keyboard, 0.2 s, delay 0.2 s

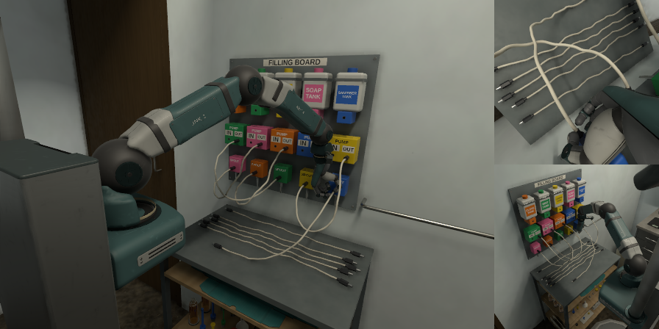R 329 372 912, 73 68 -8, -60 70 38, 6, tips 18 32 106, 18 62 108, 6 44 73. Base. Camera 591, 1 28 96, 100 -3 0

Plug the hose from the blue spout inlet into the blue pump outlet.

> a9 r6 s3
